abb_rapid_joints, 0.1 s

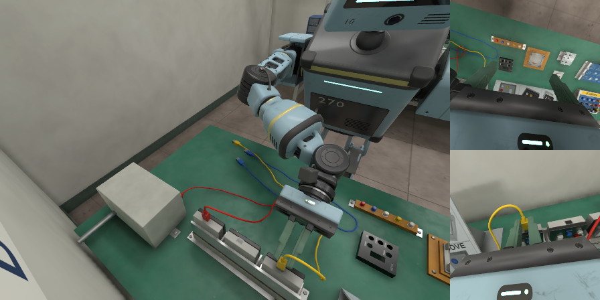R joints 129 1 -105 68 -152 64 94, 759 34 139, 94 -1 -34, -1 -100 0, 14. L joints 12 136 43 104 133 -90 40, 442 289 286, 0 0 -100, 0 100 0, 110. Torso joints 311. Base. Camera 936 49 536, -60 -46 -66, -58 81 -4
T_ROB_R: MoveAbsJ [128.8,0.6,-105.4,68.1,-152.4,63.7,93.6], vmax, fine, tool0;
T_ROB_R: g_MoveTo 13.7;
T_ROB_L: MoveAbsJ [11.7,135.7,43.0,104.0,133.4,-90.4,40.0], vmax, fine, tool0;
T_ROB_L: g_MoveTo 110.0;
Set_torso [311.2];
Set_base [0.0,0.0,0.0];

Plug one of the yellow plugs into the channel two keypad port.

T_ROB_R: MoveAbsJ [127.9,0.5,-105.7,67.7,-152.9,63.3,94.0], vmax, fine, tool0;
T_ROB_R: g_MoveTo 0.0;
T_ROB_L: MoveAbsJ [11.6,135.8,43.0,103.8,133.4,-90.4,39.9], vmax, fine, tool0;
